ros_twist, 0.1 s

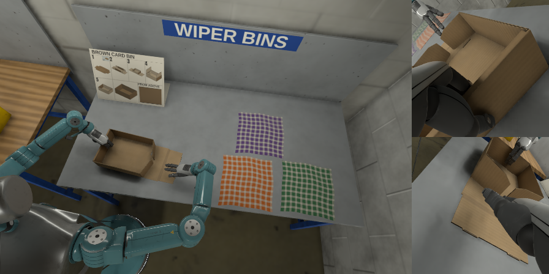R 441 -410 853, -9 4 -100, 22 97 2, 30, tips 55 104 75, 27 144 97, 4 153 102. L 516 49 855, 0 3 -100, 17 98 3, 3, tips 16 -38 123, 19 -57 124, 4 -56 123. Base. Camera 140 -542 1978, 44 5 -90, 21 -98 5

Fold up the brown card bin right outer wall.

right_twist: {linear: {x: 0.022, y: -0.170, z: -0.047}, angular: {x: 0.00, y: 0.00, z: 0.00}}
right_gripper: {position: 0.030}
right_thumb: {thumb_x: 0.000, thumb_y: 0.000, thumb_z: 0.000}
right_index: {index_x: 0.000, index_y: 0.000, index_z: 0.000}
right_middle: {middle_x: 0.000, middle_y: 0.000, middle_z: 0.000}
left_twist: {linear: {x: 0.000, y: 0.000, z: 0.000}, angular: {x: 0.00, y: 0.00, z: 0.00}}
left_gripper: {position: 0.000}
left_thumb: {thumb_x: 0.000, thumb_y: 0.000, thumb_z: 0.000}
left_index: {index_x: 0.000, index_y: 0.000, index_z: 0.000}
left_middle: {middle_x: 0.000, middle_y: 0.000, middle_z: 0.000}
cmd_vel: {linear: {x: 0.000, y: 0.000}, angular: {z: 0.00}}
